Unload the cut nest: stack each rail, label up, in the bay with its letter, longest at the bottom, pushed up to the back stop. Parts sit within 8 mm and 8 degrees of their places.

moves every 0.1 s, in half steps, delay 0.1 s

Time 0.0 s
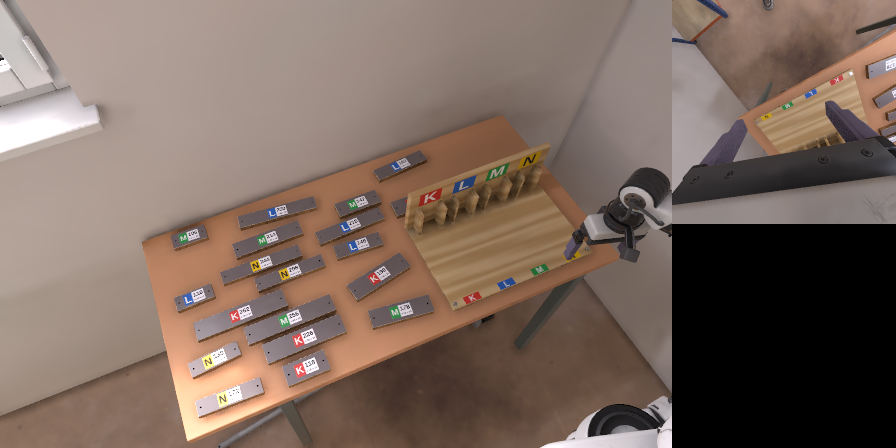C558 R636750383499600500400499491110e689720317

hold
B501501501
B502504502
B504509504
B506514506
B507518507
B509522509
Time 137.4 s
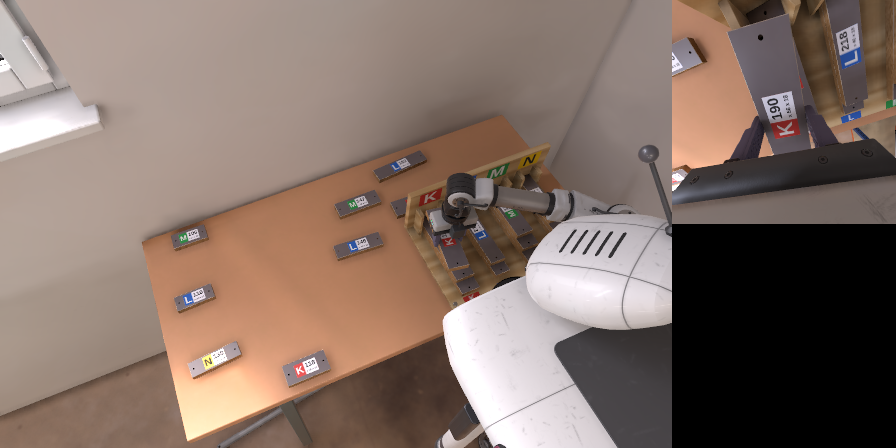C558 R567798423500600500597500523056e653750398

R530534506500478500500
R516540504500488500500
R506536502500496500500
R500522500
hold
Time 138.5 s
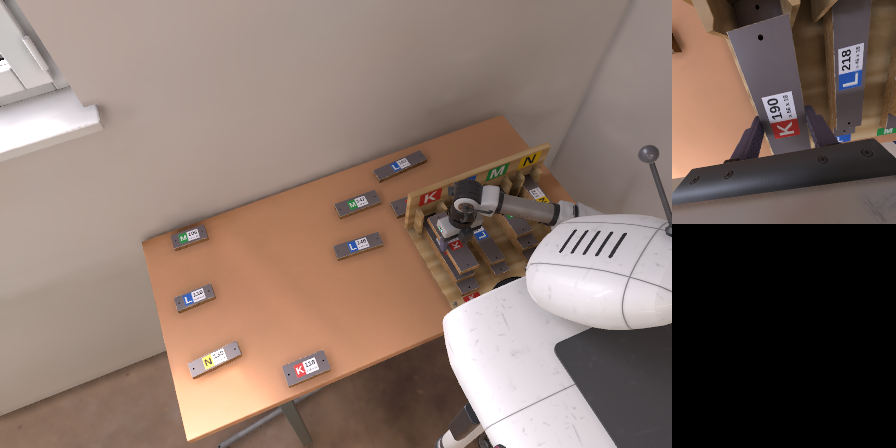C558 R572810426500600500593500536056e656757394

R485536536502500500500
R488528528
R492516518
R496508512500500500515
hold
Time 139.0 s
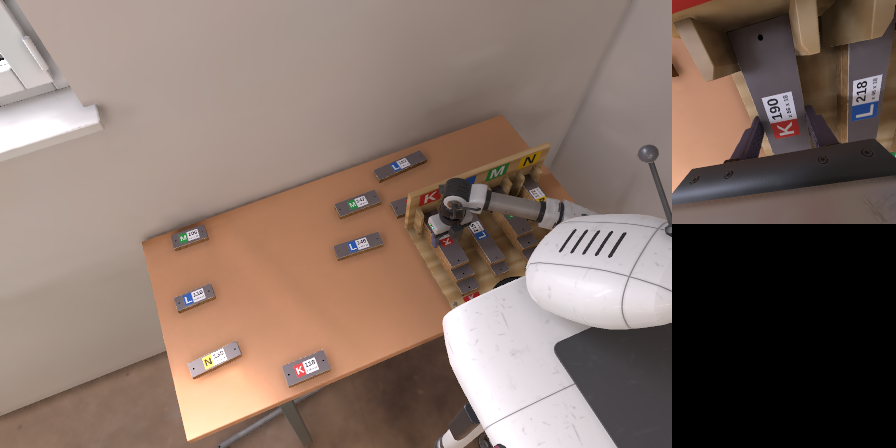C558 R568818434500600500593500537056e652760399

R498502504
Re500508500
hold
hold
hold
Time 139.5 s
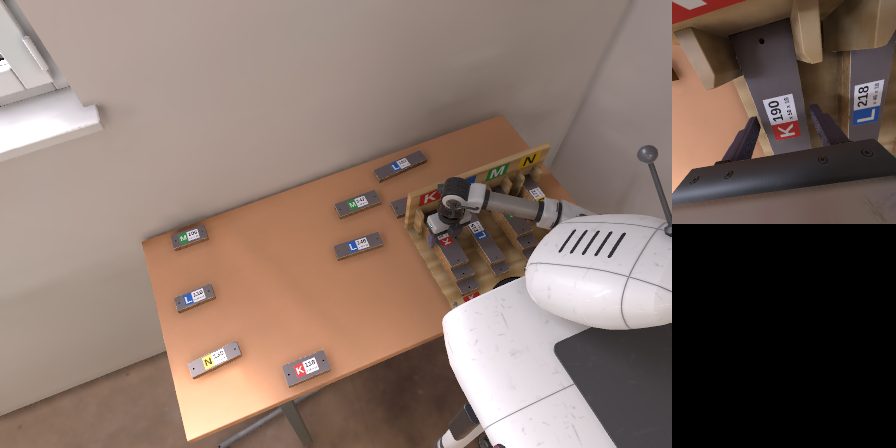C558 R568819435500600500593500537071e651761399

hold
R500480500
R498462498
R484454490
R466458482
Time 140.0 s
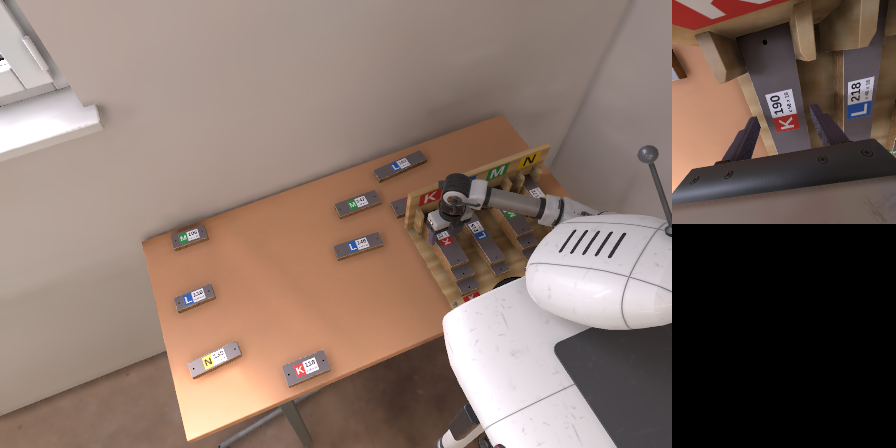C558 R567813434500600500593500536071e651759400

R440476471
R419494461500500500486
R407502455e431504563
R403504451e419508565
R401504451e411506563
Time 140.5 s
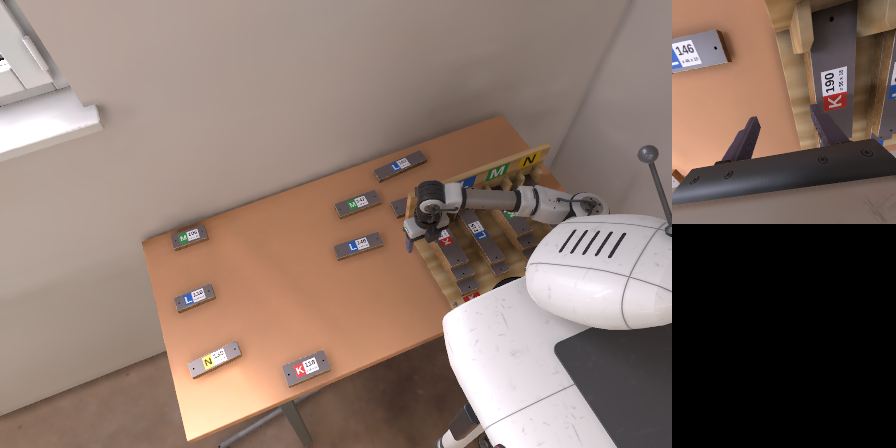C558 R548809425500600500593500537071e640756412

R401506451
R401506453500504500500
R401504453500508502500
R403504451500514502500
R403504451500520502500
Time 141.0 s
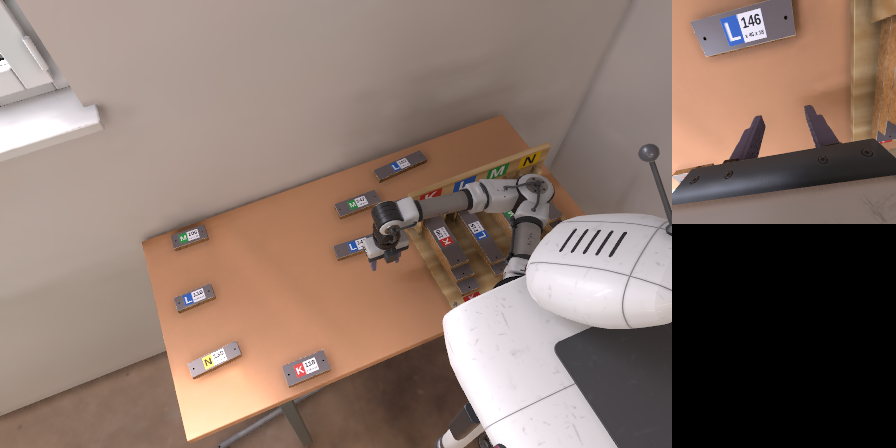C558 R520811411500600500595500532057e612756427

R401504453500528500500e382506522
R401504453500536500500e384508514
R403504451500538502500e386504504
R403502451500538502500e388502496
R401502453500538502500e388502488
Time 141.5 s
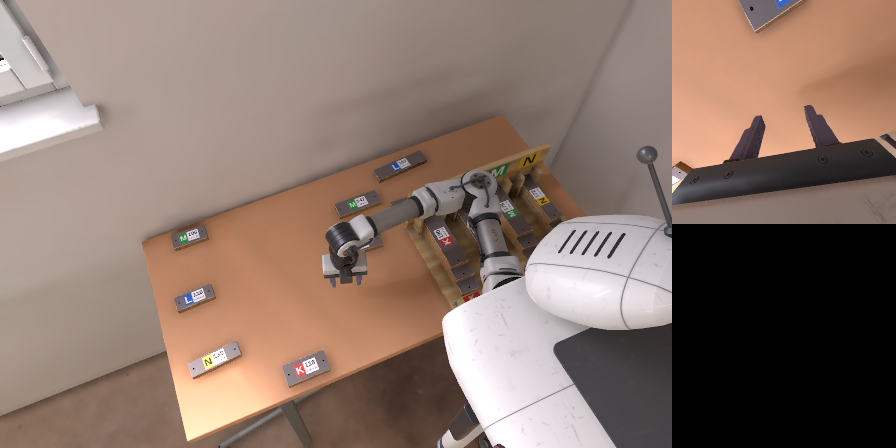C558 R494812397500600500600500503057e580757432

R401504453500538502500e390506480
R401504451500538502500
R401504451500538502500
R401504453500536502500
R401504453500536500500
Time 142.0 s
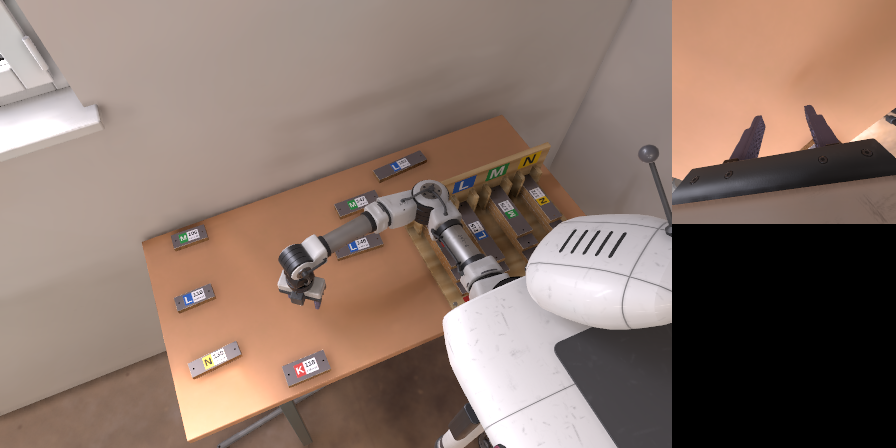C558 R464813383500600500594500465057e544758424

R401502451500538500500
R399502451500538502500
R399502453500538502500
R401504453500538502500
R401504451500538502500
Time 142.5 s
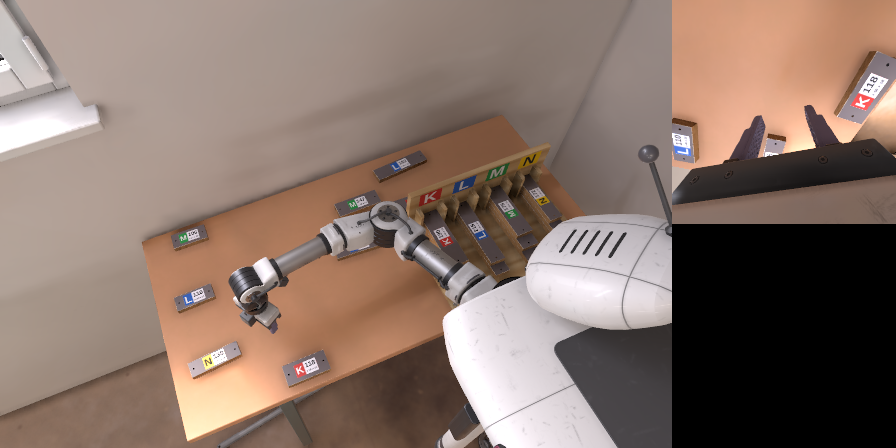C558 R439814371501600500577499437057e524757410

R399502451500536502500
R401500453500536502500
R405502457500534504500
R419502463500530504500
R436502471500524502500
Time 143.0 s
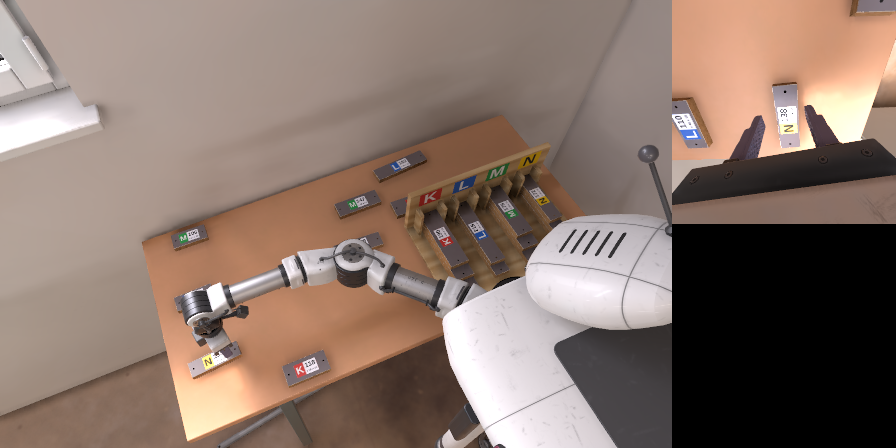C558 R414816357501600500552499415057e502756384

R460510483500514502500
R478520494502506502500
R490516502
R496506502500502500500
R500500502
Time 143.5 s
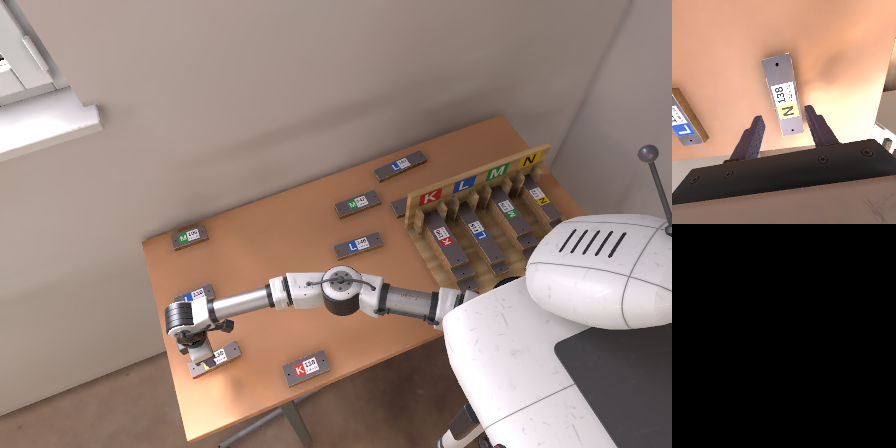C558 R406819354500600501543500410057e496756367

hold
R500502500
R504516498
R508530496
R508544498
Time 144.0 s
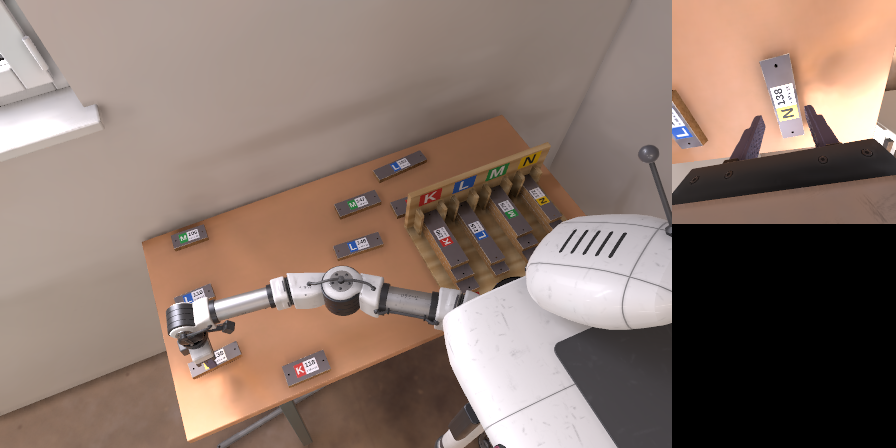C558 R407821354500600500543500410057e496757368

R506550500
R502544500
R500532500500498500460
R500518498500498502460
R500510500500500502460
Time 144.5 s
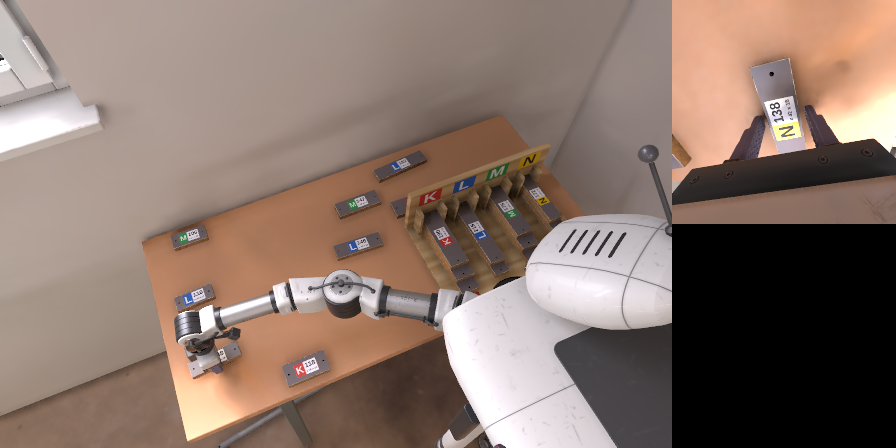C558 R408832353500600500544500410049e497763369

R500504502500500500460
R500502500500500498490
R500502500500500500490
R500502500500500500490
hold
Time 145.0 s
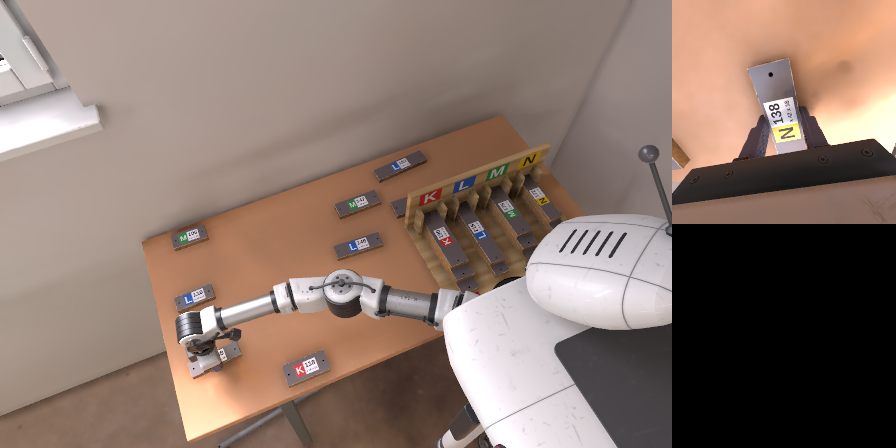C558 R408832354500600500544500410041e497763369

hold
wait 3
R500482500
R502464500
R512450506500496500500
R526452512500488500500
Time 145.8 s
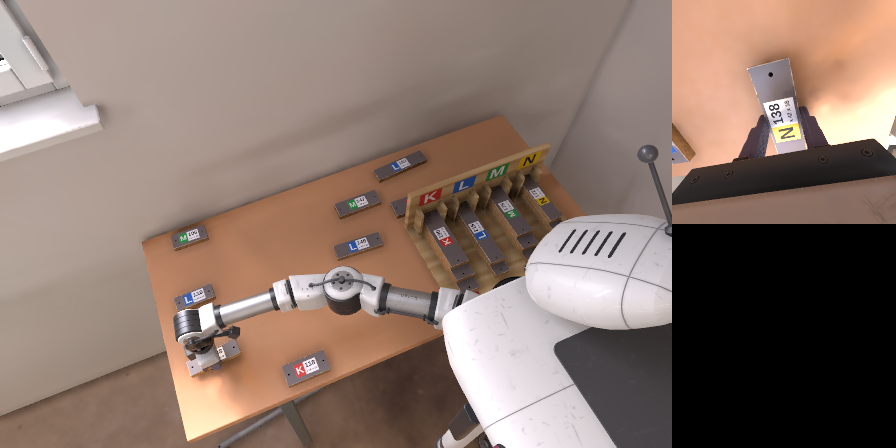C558 R408827354500600500544500410041e497761370

R548468523500480500500e531496578
R566484529500472498500
R577490535500466498500
R583490537500462498500
R585490539500462498500
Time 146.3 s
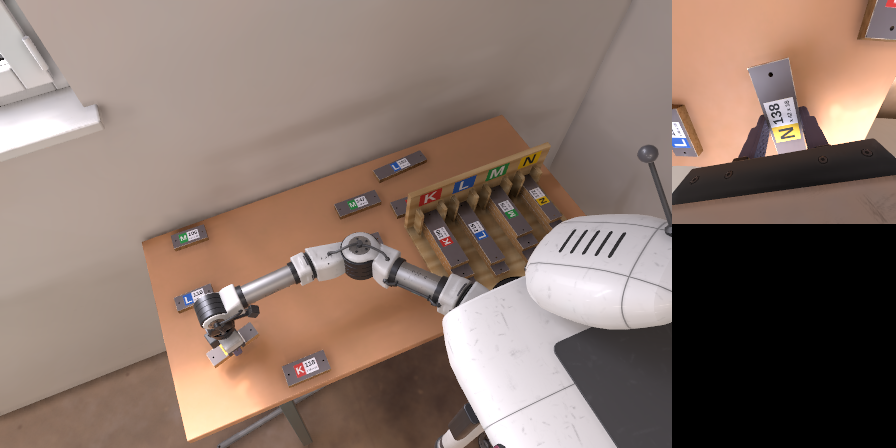C558 R424820361500600501564501423041e507760391

R585492539500462498500
R587492539500462498500
R587492539500462498500
R585490537500462498500
R585490537500462498500
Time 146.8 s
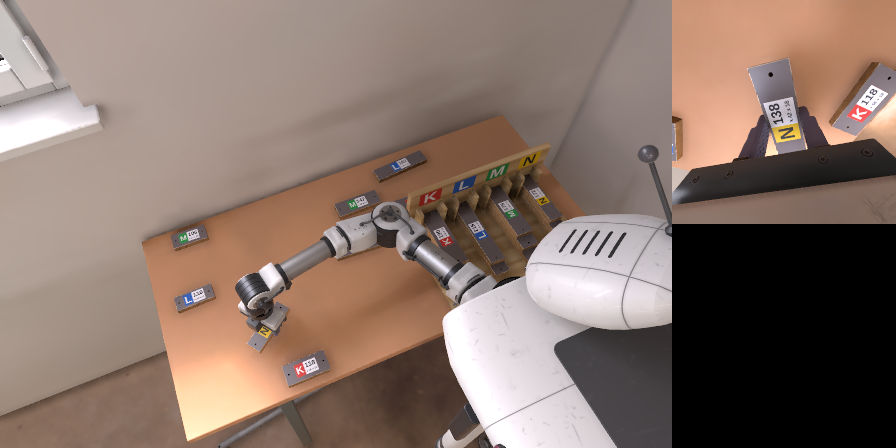C558 R447818371500600501587501451041e525759412

R585490539500462498500
R585492539500460498500
R583492539500460498500
R583490539500462498500e583504535
R585490537500462498500e588504531
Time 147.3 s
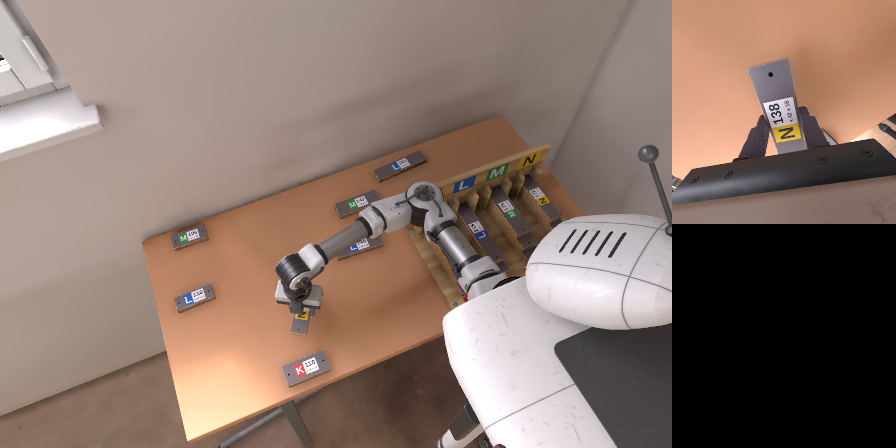C558 R469815382500600501599500485041e546757425

R583490537498462500500e592496527
R583490537498462498500e594492523
R585490537500464498500
R589490541500466498500
R593490543500468498500
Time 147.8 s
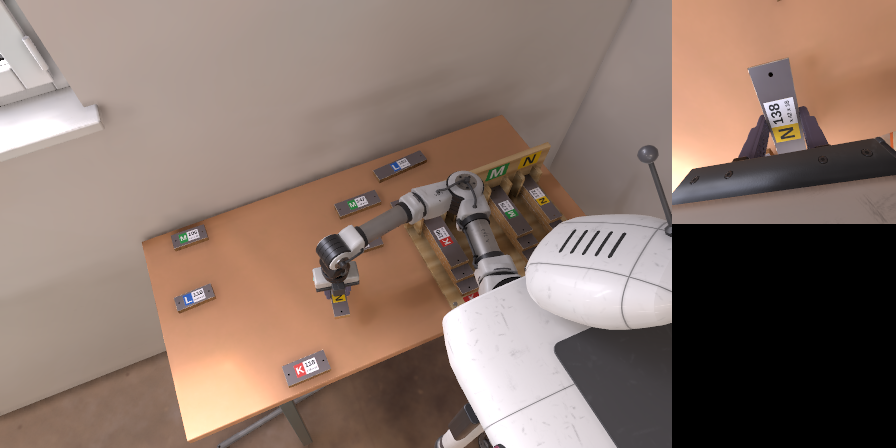C558 R493812392500600500598500520041e571757432

R597488543500476500500
R599488543500484500500
R599488543500492498500e616498480
R599488545500496498500e614504470
R599488545e619500460
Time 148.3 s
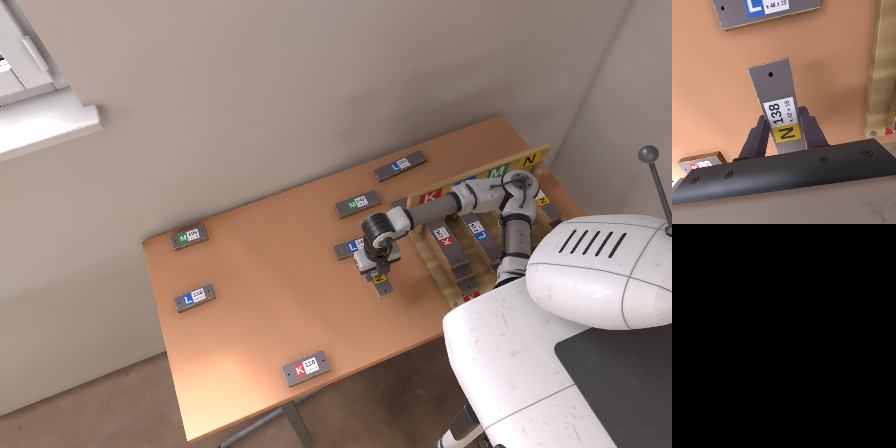C558 R519809404500600500593500536041e603755430

R599488543e615494452
R599488543e611496444
R599488545
R599488545
R599488545
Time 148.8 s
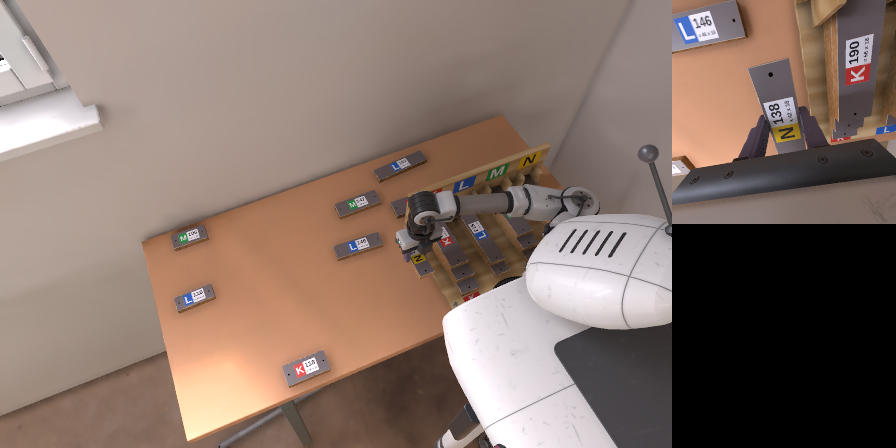C558 R547805417500600500593500537041e635755415

R599486545
R599486545
R599488545e559506427
R599488545
R599488545
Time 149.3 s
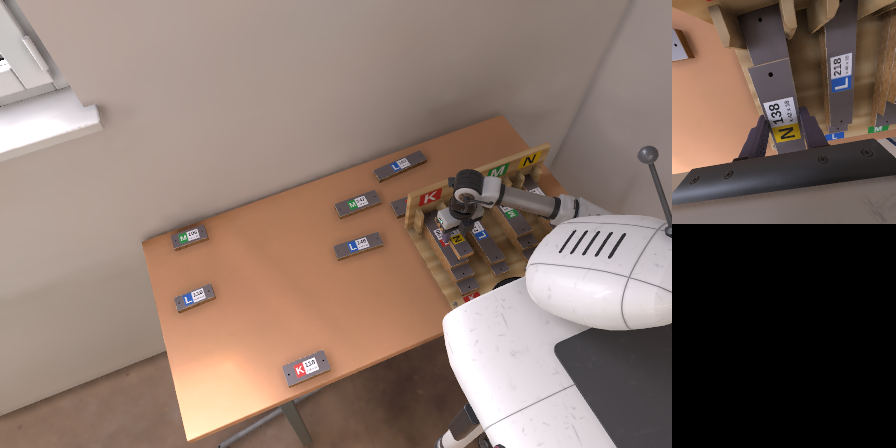C558 R574802429500600500593500537041e656755395

R597486545e535462439
R597488545e531456442
R599488545e525478448
R599490547
R601490547
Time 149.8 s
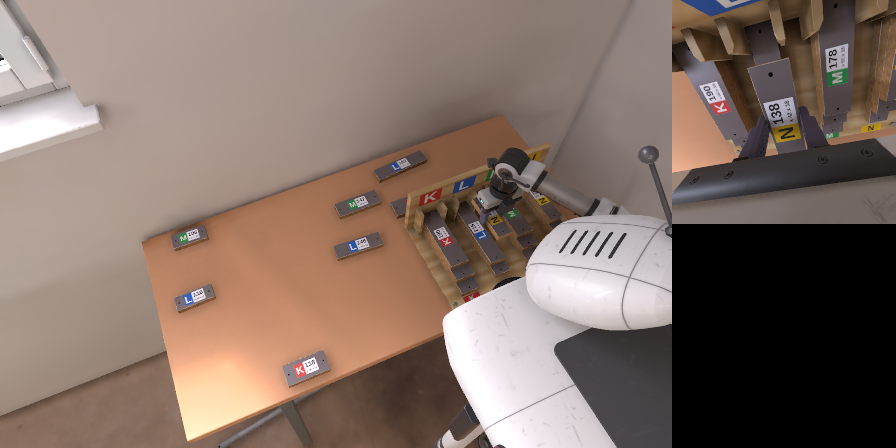C558 R602799441500600500593500537041e665749378

R599490547
R599496545
R601498545
R599498547
R591498543
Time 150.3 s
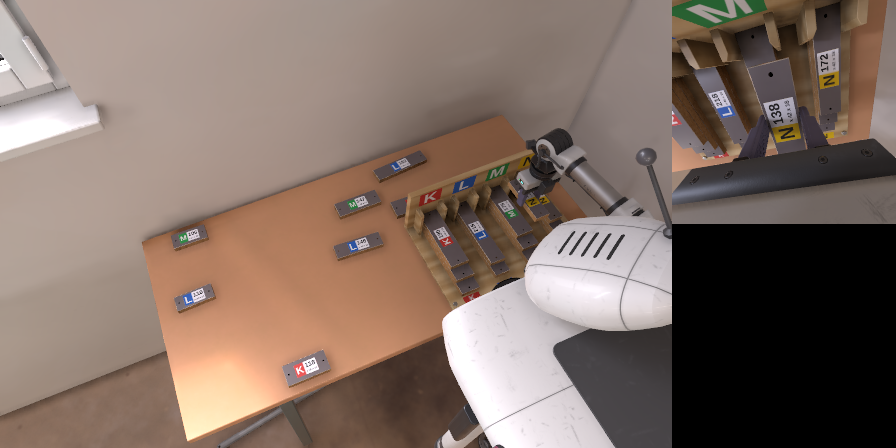C558 R630798454500600500593500537041e667749372

R581500539
R558504529
R534508516
R514508506
hold
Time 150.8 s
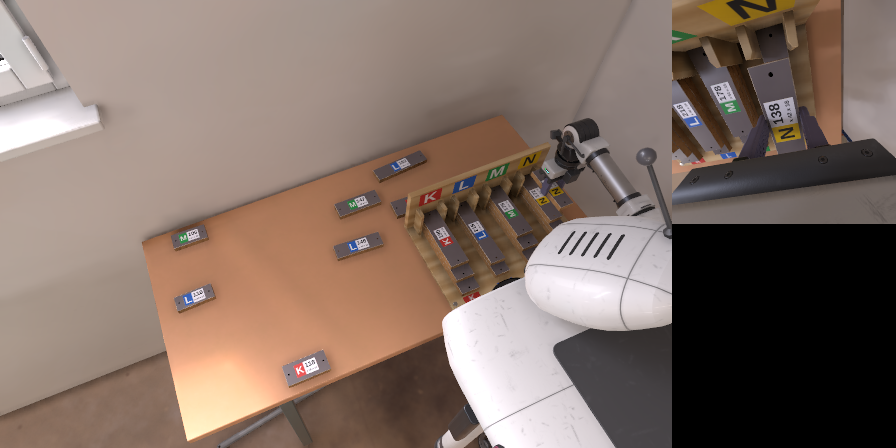C558 R646799462500600500593500537041e667749374

hold
hold
R496514510
R494530520498500500500
R490546528
R488556534
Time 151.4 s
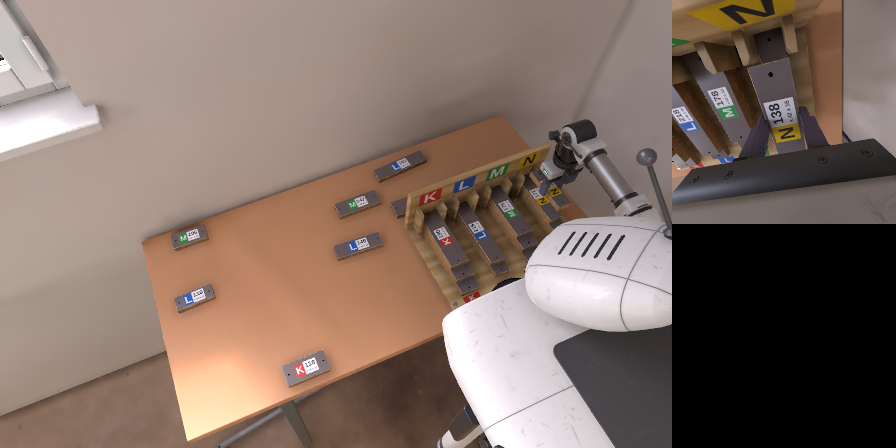C558 R645802464500600499593500537041e666750376

R488552534
R488542528
R492524520
R496512512500500500515
R498504506
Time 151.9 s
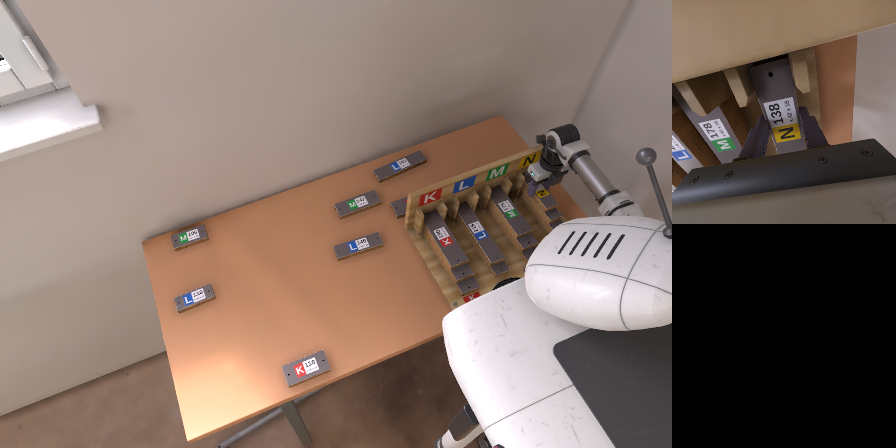C558 R642814471501600499593500537041e663756383

hold
R498500502
hold
hold
hold
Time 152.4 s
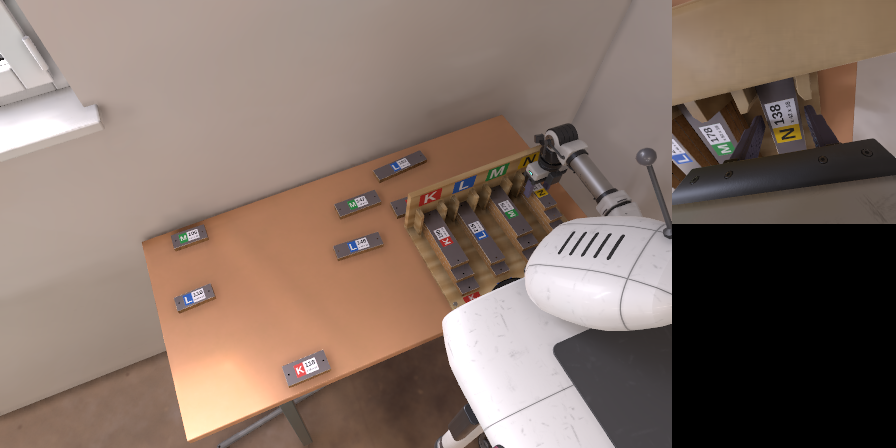C558 R642815472500600499593500537056e662756384

hold
R500480500502500500500
R500460500
R496444500502502500500
R490436500
R476434500500508500500
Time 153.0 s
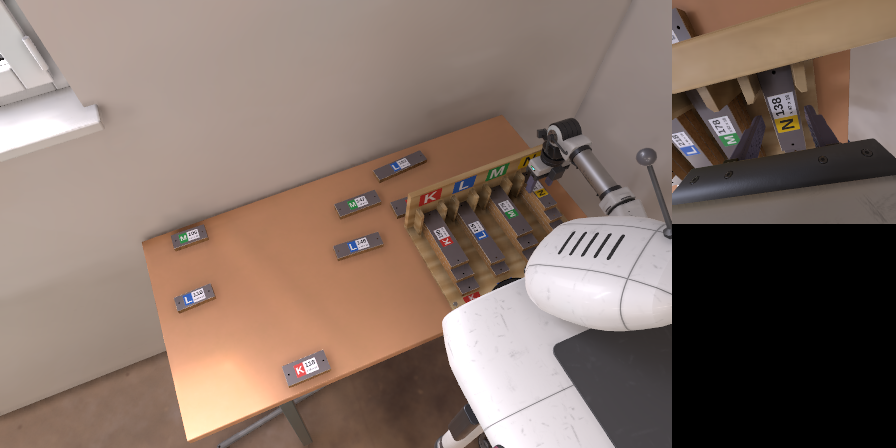C558 R642808472500600500593500536056e662752384

R458434501500514500510
R436434501500522500500
R420432501500526500500
R410442501500530500500
R402456503500532502500e471478540
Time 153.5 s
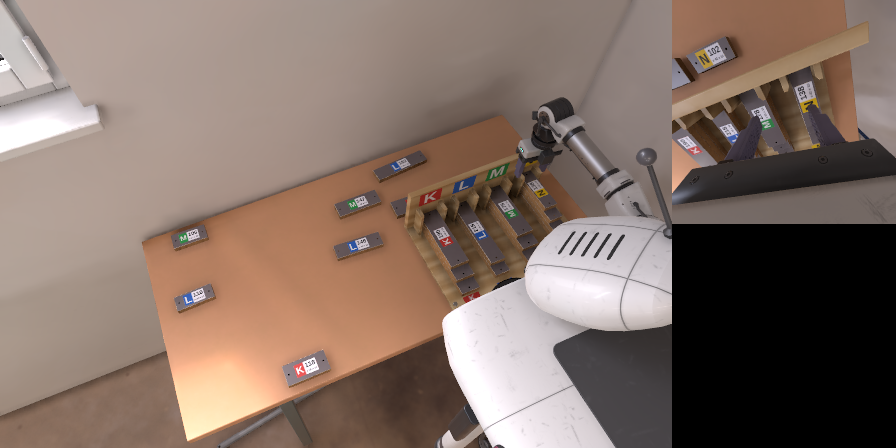C558 R628789472501600501598499521066e659743388

R396476502500536502500e467488546
R390490502500536500500
R390498502500536500500
R390500502500538502500
R390500502500538502500
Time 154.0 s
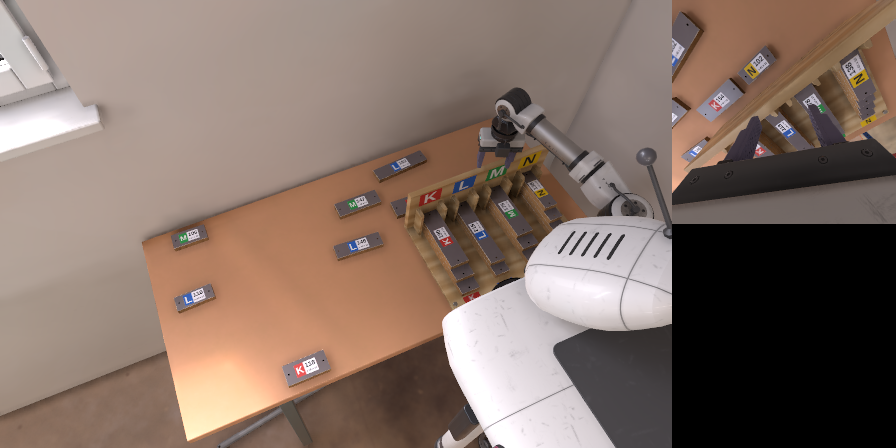C558 R600783473501600501599499489066e650738399

R390500502500538500500
R390500502500538500500
R390502502500536502500
R392504502500536502500
R392510504500538500500e429502547
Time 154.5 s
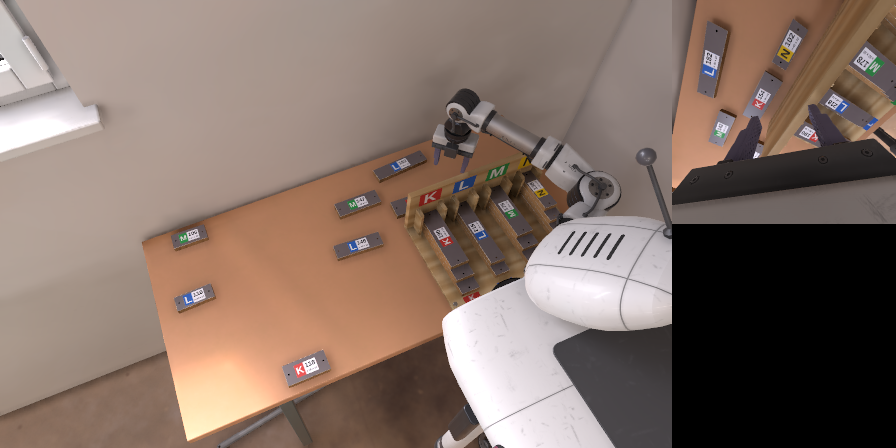C558 R569783474500600500589500455066e635734413

R394522504500536500500
R398538505500534500500
R406552503500532502500
R410562503502530502500
R412566503502530500500
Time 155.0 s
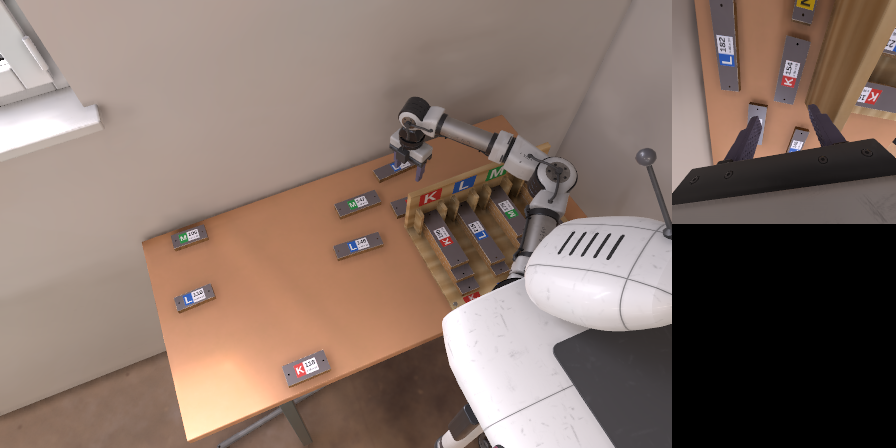C558 R541791475500600500570500429066e616737424

R412566503500530500500
R414566503500530502500
R416566503502528502500
R424560503500524502500
R436552503500522500500
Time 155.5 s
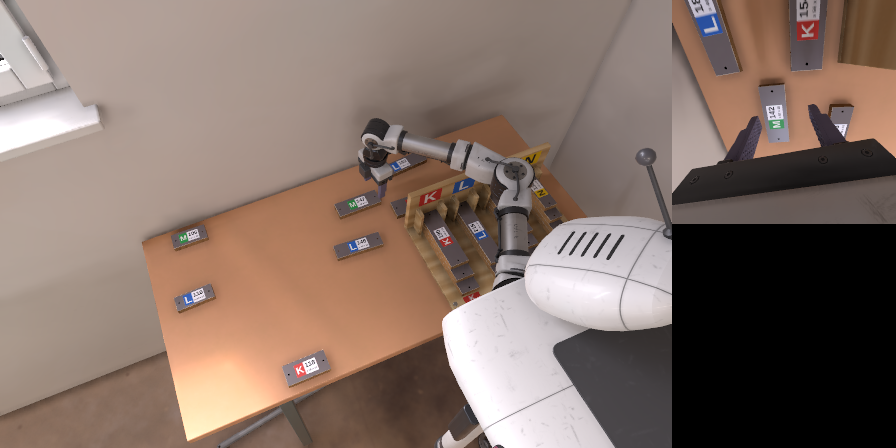C558 R517809475500600500547500412066e596745431

R458542501502514500500
R478534500502506500500
R494520500
hold
R500500500500500502500
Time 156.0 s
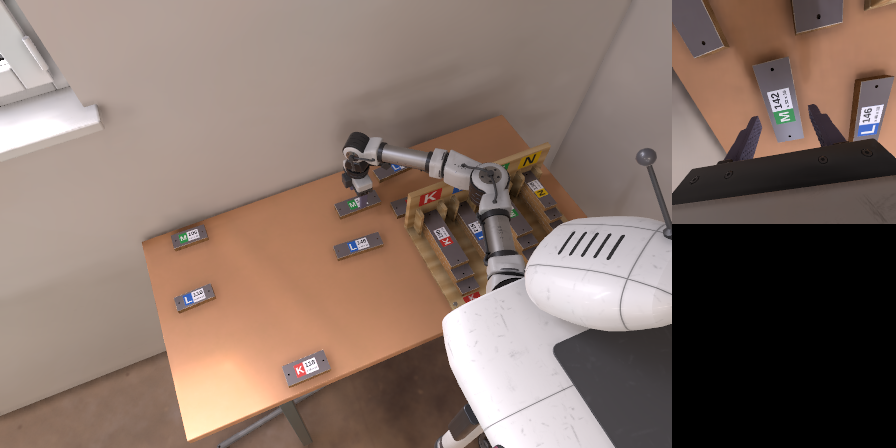C558 R507820476501600500537500407066e586751432

hold
R500502502
R498514502
R496526502
R496538502
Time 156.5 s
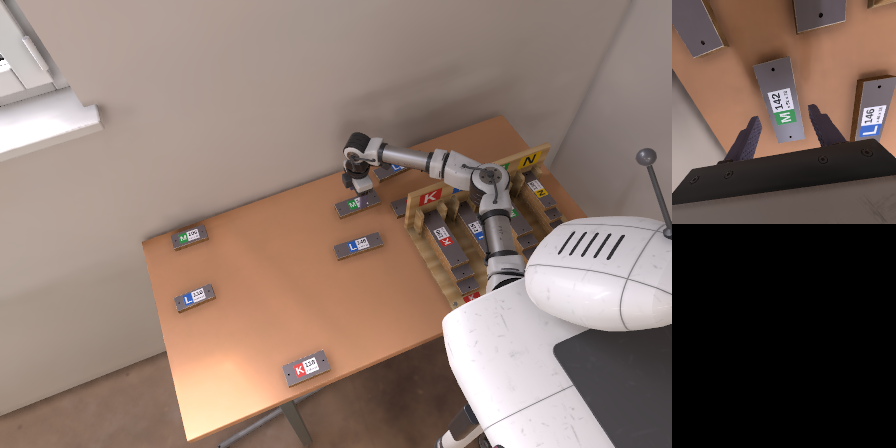C558 R507821476500600500537500407066e586751432

R498542502
R498536502
R500528500500500500460
R500518500500500500460
R500508500500500500460
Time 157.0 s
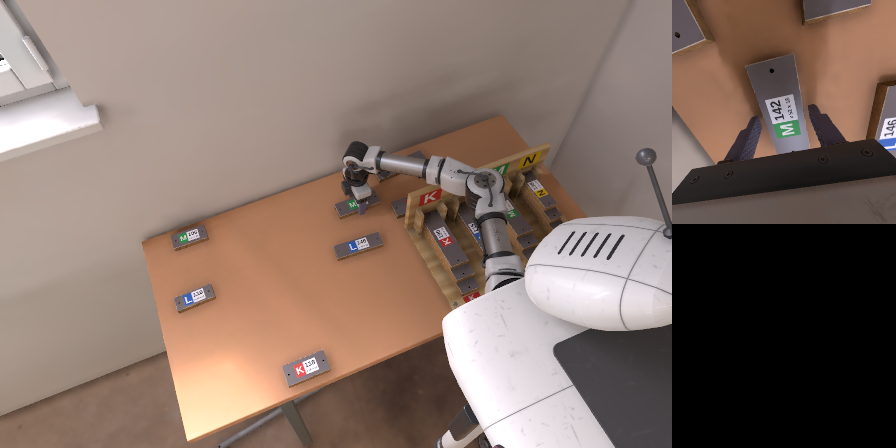C558 R507831476500600500537500407066e585756432

R500502500
R500502500500500500460
R500500500500500500490
R500500500500500500490
R500500500500500500490
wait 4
R500482500
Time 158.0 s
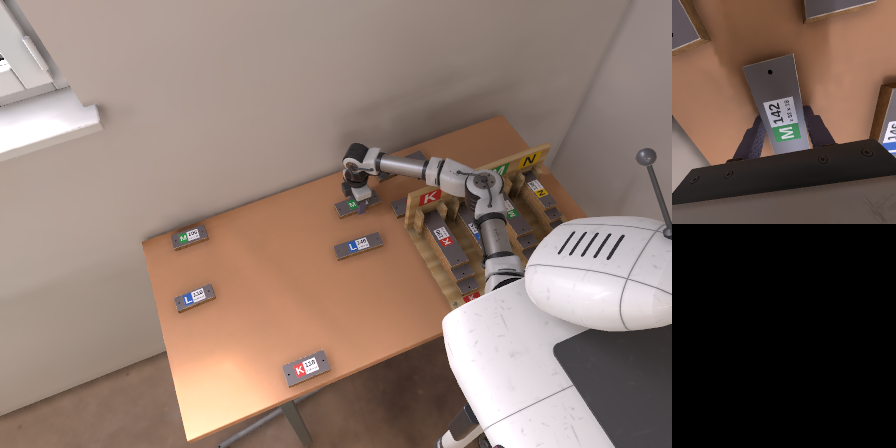C558 R507832476500600500537500407052e585757432

R502460500
R514436496500496500500
R528422492500490500500
R546416491500482500500
R562418485500474498500
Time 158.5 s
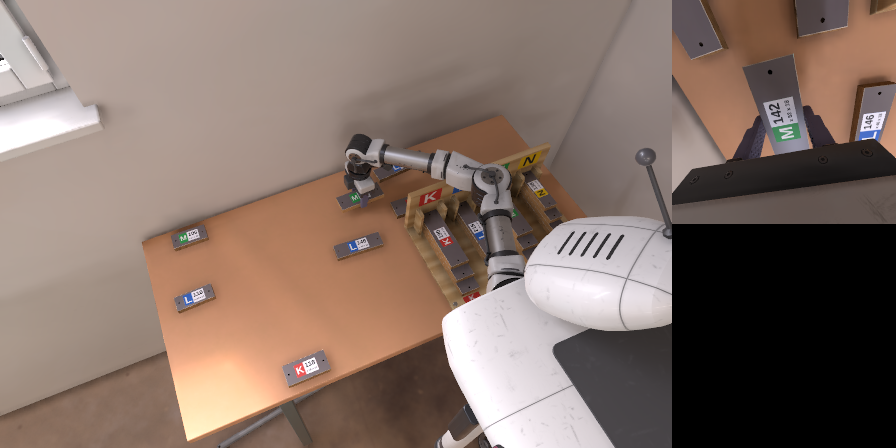C558 R510819475500600500540500409052e589750432

R570416483500472498500
R570416483498472500500
R570416483498472500500
R572418483500472498500
R578426483500470498500
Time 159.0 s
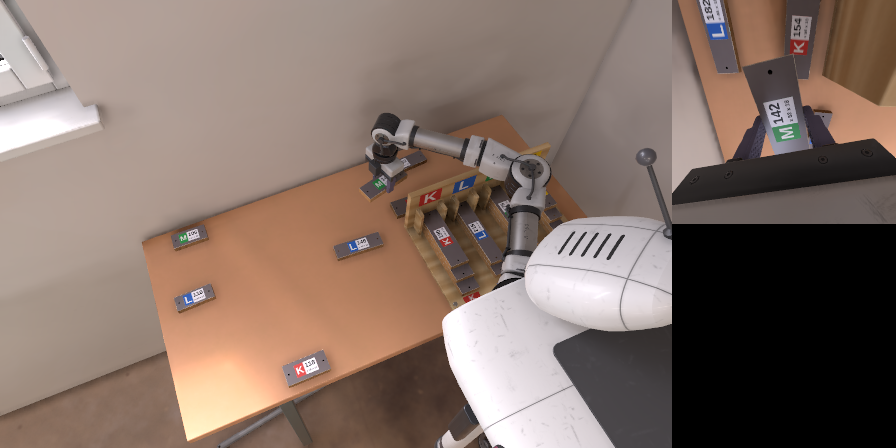C558 R527796471500600500562501421052e607738427

R584438481498466500500
R590458479498464500500
R594478479500464500500
R596492479500462498500
R594498479498462498500
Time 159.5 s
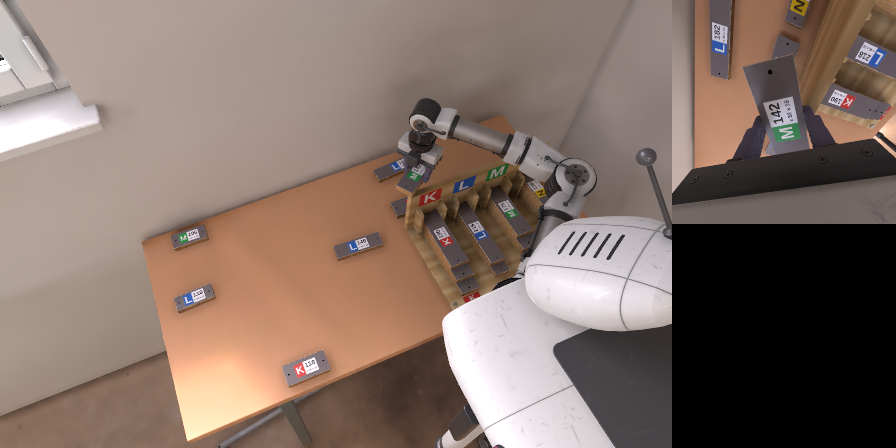C558 R551782466500600501583501445052e627732417

R594500479498464500500
R594500479500464500500
R596500479500462498500
R594500479500462498500
R594500479498462500500
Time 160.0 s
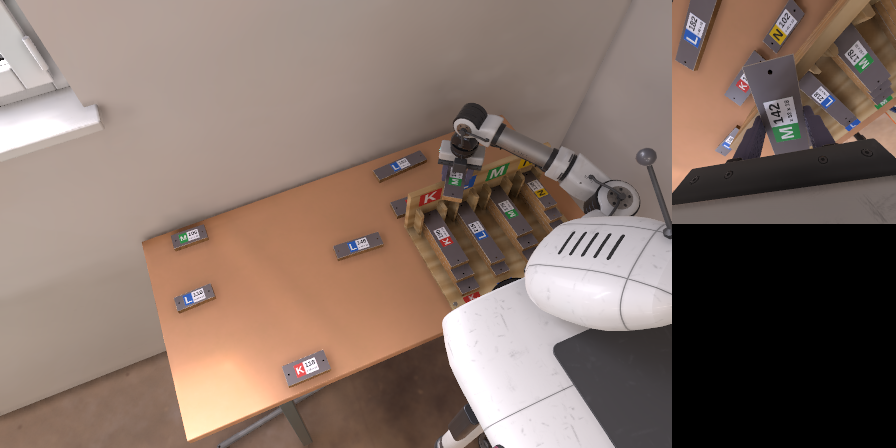C558 R577782461500600501597500477052e646734403

R594500477498462500500
R594504477500462500500
R594512479500462500500e543502435
R592530481498464500500e539496433
R586550481500466498500e535514437
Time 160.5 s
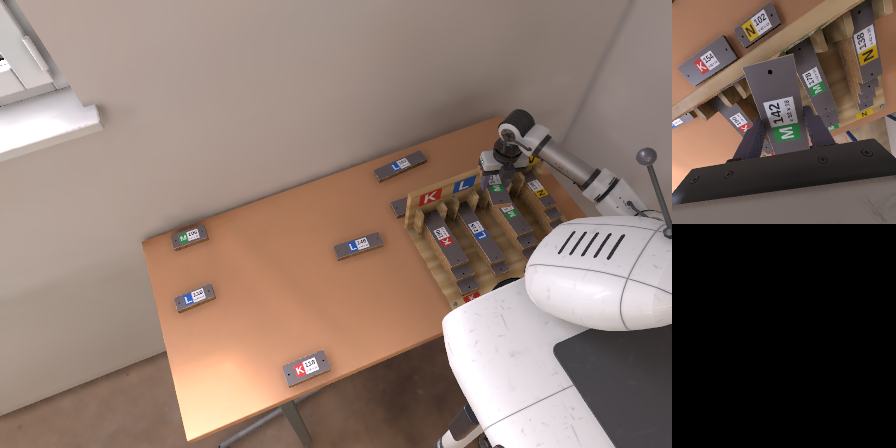C558 R603783455500600500599500513052e660738385

R570562485500472498500
R554562489500478500500
R534552492500486500500
R516538496500494500500
R506518500
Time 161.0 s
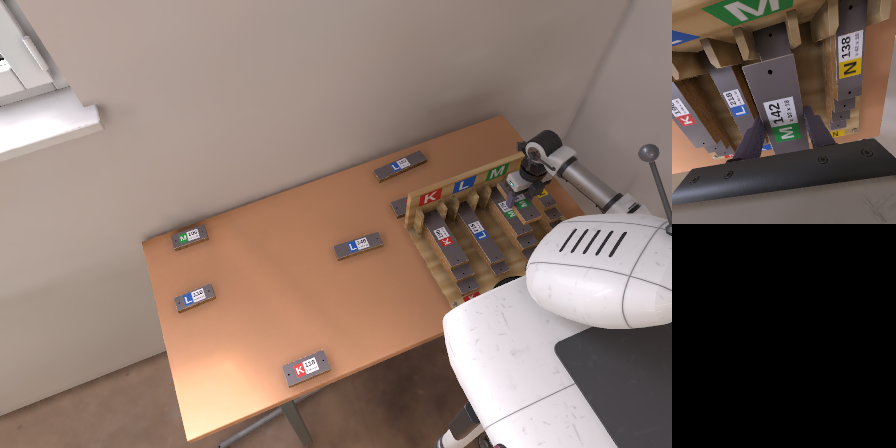C558 R620798451500600500593500536052e667745373

R502506500
hold
hold
R496512510
R492526520498500498500
